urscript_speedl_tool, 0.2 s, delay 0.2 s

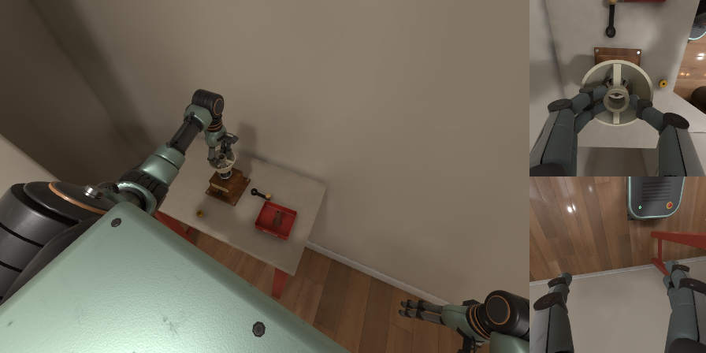R 430 679 29, 0 100 0, -85 0 52, 126, tips 0 -75 146, 12 74 147, -12 74 147. L -164 639 555, 0 100 0, -44 0 -90, 27, tips 0 22 145, 12 -22 146, -12 -22 146. Base. Head 32 54. Camera 848, 0 81 59, 100 0 0

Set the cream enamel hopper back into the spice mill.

speedl(in_tool([0.000, 0.000, 0.000, 0.00, 0.00, 0.00]), a=5) # right
rq_move(0) # right
set_thumb([0.000, 0.000, 0.000]) # right
set_index([0.000, 0.000, 0.000]) # right
set_middle([0.000, 0.000, 0.000]) # right
speedl(in_tool([-0.002, 0.000, 0.061, 0.00, 0.00, 0.02]), a=5) # left
rq_move(230) # left
set_thumb([0.000, 0.000, 0.000]) # left
set_index([0.000, 0.000, 0.000]) # left
set_middle([0.000, 0.000, 0.000]) # left
set_base([0.000, 0.000, 0.00])
set_head([0.00, 0.00])
